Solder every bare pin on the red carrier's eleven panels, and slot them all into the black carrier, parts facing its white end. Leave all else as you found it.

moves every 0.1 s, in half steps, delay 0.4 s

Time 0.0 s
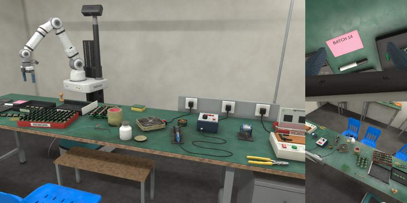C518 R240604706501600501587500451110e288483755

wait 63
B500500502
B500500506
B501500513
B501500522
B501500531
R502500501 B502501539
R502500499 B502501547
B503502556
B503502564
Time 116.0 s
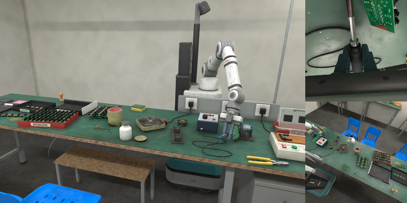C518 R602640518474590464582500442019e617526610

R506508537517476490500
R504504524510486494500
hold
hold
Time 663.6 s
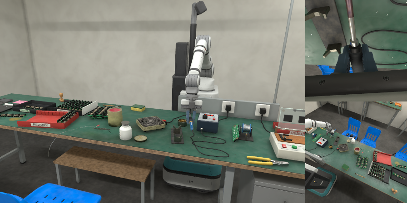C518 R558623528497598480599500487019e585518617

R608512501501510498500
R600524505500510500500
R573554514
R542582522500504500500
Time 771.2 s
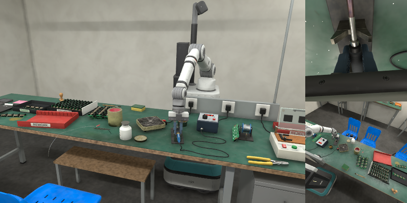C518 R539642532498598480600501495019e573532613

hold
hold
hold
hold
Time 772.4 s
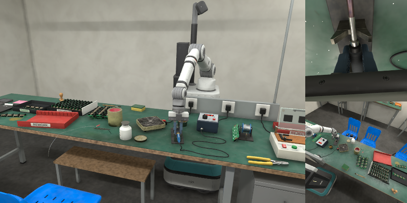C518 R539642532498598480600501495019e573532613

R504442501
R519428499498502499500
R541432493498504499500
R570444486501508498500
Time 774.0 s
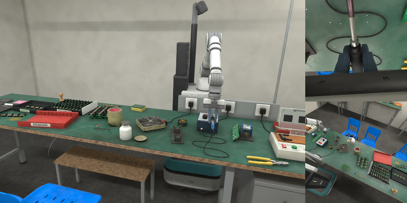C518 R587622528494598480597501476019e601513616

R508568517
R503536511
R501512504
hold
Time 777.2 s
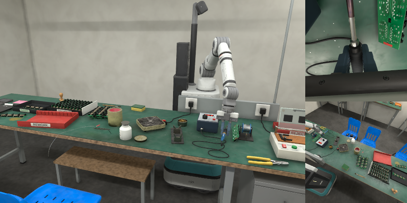C518 R603639525487596477590501456019e611522609

R512488466490534508500
R518494474492534508500
R524500480494534507500
R527504485494532507500
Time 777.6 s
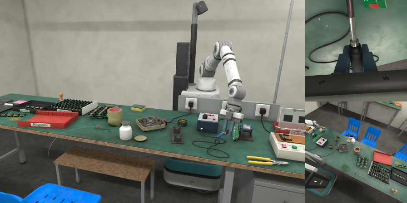C518 R600634513475593474576502435019e614528605

R521512491496522505500
R511518497
R504518499500502500500
R502512501
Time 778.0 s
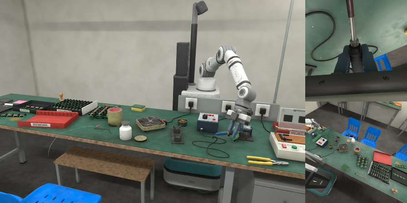C518 R604632506464590477556501417019e619536602

R501506498
R500502500
hold
hold
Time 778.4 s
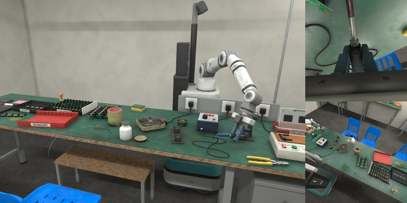C518 R607636505460589479548501412019e622541600

hold
hold
hold
hold
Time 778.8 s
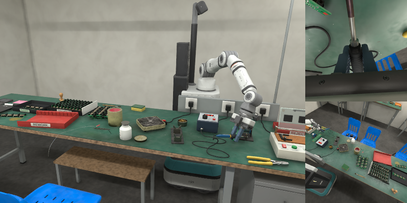C518 R607636505460589479548501412019e622542600

hold
hold
hold
hold
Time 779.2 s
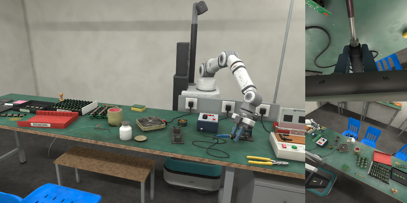C518 R607636505460589479548501412019e622542600

hold
hold
hold
hold
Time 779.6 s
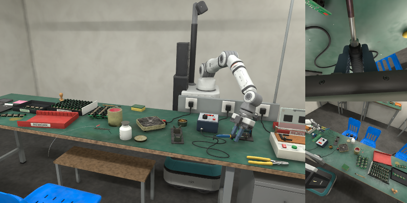C518 R607636505460589479548501412019e622542600

hold
hold
hold
hold
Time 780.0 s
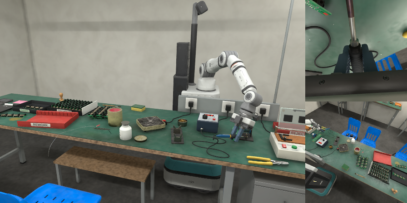C518 R607636505460589479548501412019e622542600

hold
hold
R490482491498484501500
R480466488497468503500
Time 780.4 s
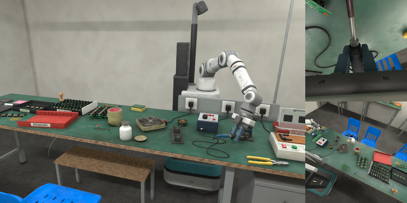C518 R607636505460589479548501412019e622542600

R470472512499462502500
R467496543500464500500
R480524565500464500500
R495542569500466500500
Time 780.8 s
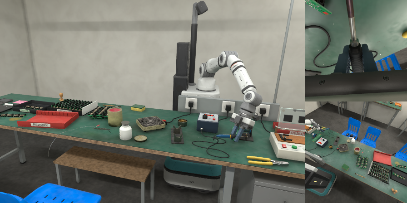C518 R606636504461589477551501414019e621541600

R509542544502478501500
R513530514
R511520497
R507514496
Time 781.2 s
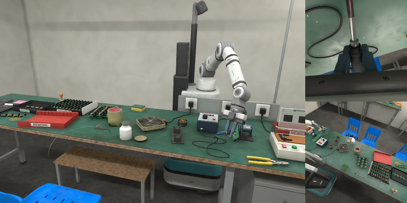C518 R601634512468589467573500432019e616527606

R505506497
R502502499
hold
hold
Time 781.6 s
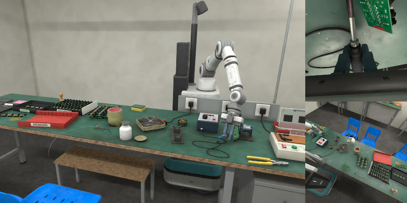C518 R602641517471589465579501439019e616526606

hold
hold
hold
hold
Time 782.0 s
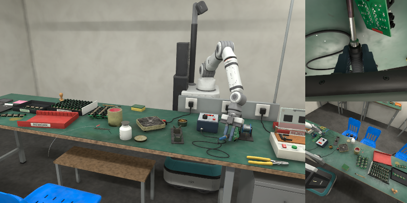C518 R603642517472589465580501440019e616527606

hold
hold
hold
hold
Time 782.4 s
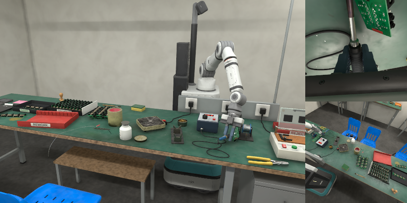C518 R603642517472589465580501440019e616527606

hold
hold
hold
hold
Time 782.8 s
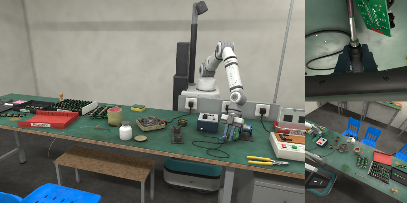C518 R603642517472589465580501440019e616527606

hold
hold
hold
hold
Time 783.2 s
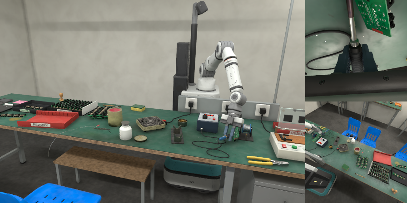C518 R603642517472589465580501440019e616527606

hold
hold
hold
hold
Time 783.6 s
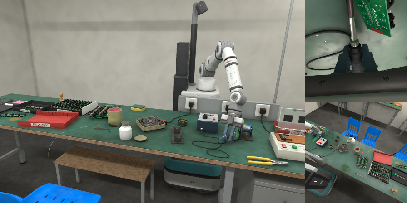C518 R603642517472589465580501440019e616527606

hold
hold
hold
hold
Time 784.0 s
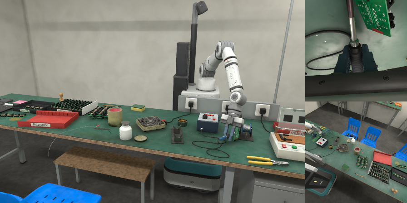C518 R603642517472589465580501440019e616527606

R498498499
R493488509500496500500
R490478520505490497500
R495484532510482492500
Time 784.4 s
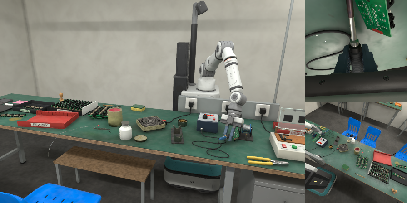C518 R603642517472589465580501440019e616527606

R503500540517476490500
R506510545519472491500
R509510544520472489500
R509508542518472488500
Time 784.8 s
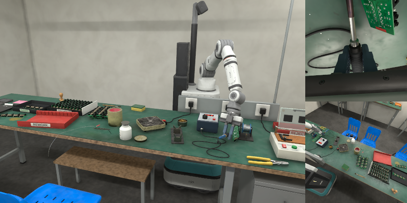C518 R602640519474590465582501442019e615524608

R508508538517476490500
R504504524510486494500
hold
R500498500500498500500
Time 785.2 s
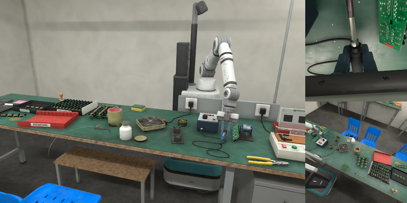C518 R603641528487595473591501459019e612520610

hold
hold
hold
hold
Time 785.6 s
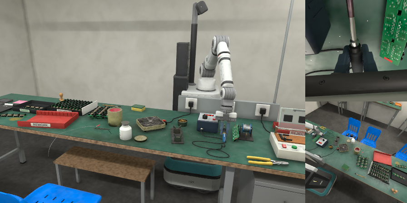C518 R604642533494598480595500470019e610519611

hold
hold
hold
hold
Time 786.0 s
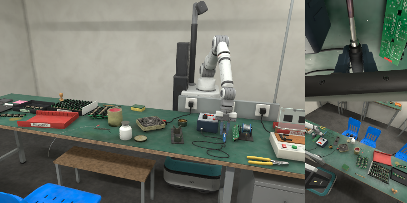C518 R604642533494598480595500470019e610519611

hold
hold
hold
hold
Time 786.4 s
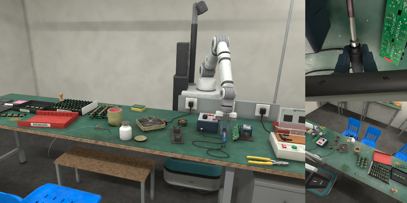C518 R604642533494598480595500470019e610519611

hold
hold
hold
hold
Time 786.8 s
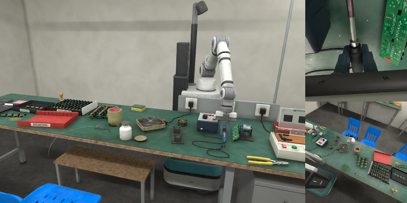C518 R604642533494598480595500470019e610519611

hold
hold
hold
hold
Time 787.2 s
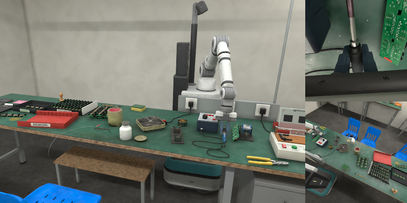C518 R604642533494598480595500470019e610519611

hold
R498470493
R494438484
R481414478
